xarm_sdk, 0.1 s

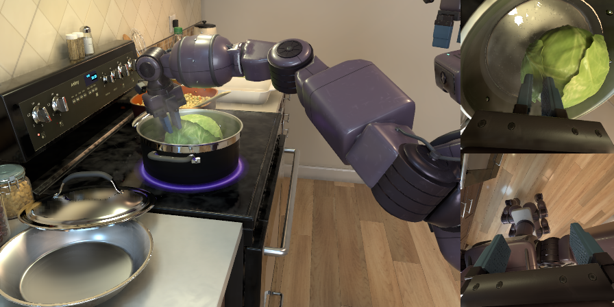R 438 -202 351, 0 0 -100, 0 -100 0, 94. L 847 358 121, -1 -24 -97, -1 -97 24, 17. Camera -149 848 520, 76 -52 -40, -56 -83 1
right.set_servo_cartesian([437.9, -201.7, 351.4, 180.0, 0.0, 0.0])
right.set_gripper_position(850)
left.set_servo_cartesian([846.7, 358.1, 121.2, 165.9, 0.6, -0.7])
left.set_gripper_position(153)

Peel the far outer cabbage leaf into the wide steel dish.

right.set_servo_cartesian([437.9, -201.7, 351.5, 180.0, 0.1, 0.0])
left.set_servo_cartesian([846.8, 357.9, 120.7, 165.9, 0.7, -0.7])
